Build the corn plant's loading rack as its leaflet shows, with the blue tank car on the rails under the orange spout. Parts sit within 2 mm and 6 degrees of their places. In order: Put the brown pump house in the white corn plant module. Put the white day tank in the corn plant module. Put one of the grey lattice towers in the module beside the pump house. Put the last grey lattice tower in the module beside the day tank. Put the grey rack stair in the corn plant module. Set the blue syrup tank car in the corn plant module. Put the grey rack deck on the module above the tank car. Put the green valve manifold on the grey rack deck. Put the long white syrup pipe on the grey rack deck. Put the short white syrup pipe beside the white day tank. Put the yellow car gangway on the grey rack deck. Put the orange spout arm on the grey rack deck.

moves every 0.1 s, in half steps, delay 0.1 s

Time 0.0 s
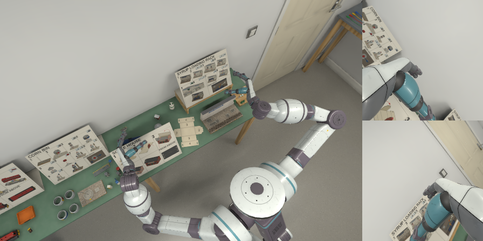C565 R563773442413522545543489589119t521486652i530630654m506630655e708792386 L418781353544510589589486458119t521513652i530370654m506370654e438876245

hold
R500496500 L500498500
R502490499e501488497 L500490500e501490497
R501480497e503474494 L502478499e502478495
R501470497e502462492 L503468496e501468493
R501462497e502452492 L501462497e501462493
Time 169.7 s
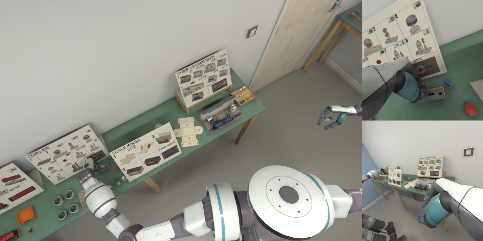C565 R697793376451571449428500570009t521537653i524579655m509554593e750766276 L337866333512599504567495426000t520453653i526438654m509445579e423808226

L500466500e494482492
L500442500t505485495
L500428500
L500416500t505487496i500504498
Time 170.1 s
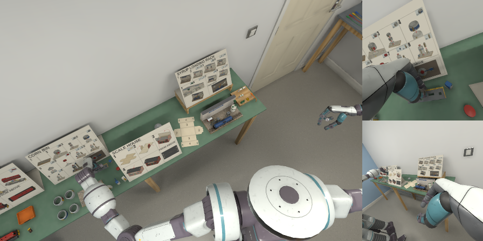C565 R697793376451571449428500570009t521537653i524579655m509554593e750765276 L337860333512599504567495426000t520453653i526438654m509445579e422806225

L500410500t505488496i500503498
L500416500t505489497i500501499
L498424501t504487496i500503498
L500446500t504484495i501504498
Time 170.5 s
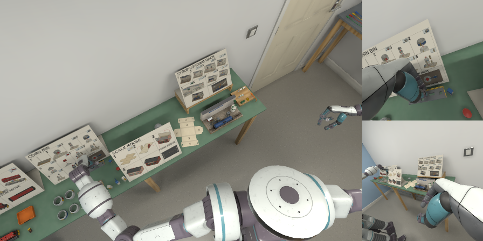C565 R697793376451571449428500570009t521537653i524579655m509554593e750765276 L337842333512599504567495426000t522454653i525438654m509445579e420801224

L500462500t503489496i500501499m500499499
L500482500t502490497i500500499
Lt502491497
Lm500501501
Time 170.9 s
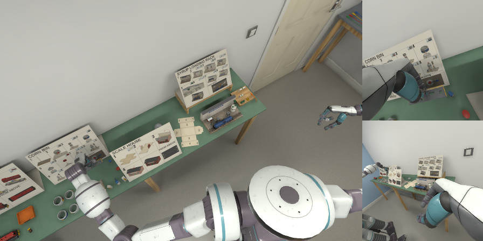C565 R697793376451571449428500570009t521537653i524579655m509554593e750765276 L337833333512599504567495426000t522453653i525437655m509444578e419798225

hold
hold
L501500502
L503500505
L508500511
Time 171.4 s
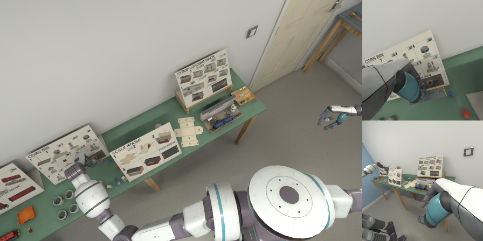C565 R697793376451571449428500570009t521537653i524579655m509554593e750765276 L337833333512599504567495426000t522453653i525437655m509445579e419798225

L513500516
L517500523500502500500
L521498527
L527498533500502500500e499506512
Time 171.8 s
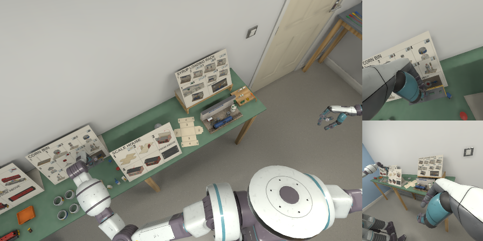C565 R697793376451571449428500570009t521537653i524579655m509554593e750765276 L339834336512599504567495426000t522453653i525437655m509445579e419798226

L532498538500502500500e500510516
L535498545e499508519
L540496549500504500500e497504520
L544496552e498506522
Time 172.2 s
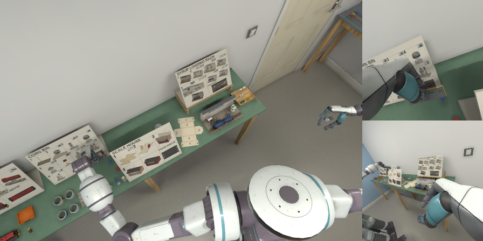C565 R697793376451571449428500570009t521537653i524579655m509554593e750766276 L345833344512599503566495425000t522453653i525437655m509445579e418799229

L547496554502504499500e497506524
L552490558502504499500e497504524
L556488558500504500500e495500528
L560488561500504500500e496502530
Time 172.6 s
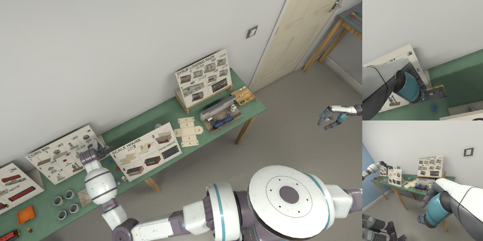C565 R697793376451571449428500570009t521537653i524579655m509554593e750765276 L355832355512599504564495423000t522453653i525437655m509445579e417800234

L563484562502504499500t502489497e495502532
L565484562502504499500t502488496i500503498e496502534
L567482562500504500500t503486496i501504498e494498535
L569478561500504500500t503485495i501506497m500499499e492492536
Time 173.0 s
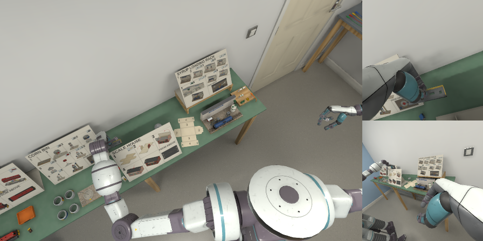C565 R697793376451571449428500570009t521537653i524579655m509554593e750766276 L369829369512599503562495421000t522453653i525437655m509445579e416800242

L570478558502504499500t503484495i501507497e492490536
L571474555502504499500i501508496e494492535
L569472552502504499500t503485495e495490537
L569476549502504499500e495490537
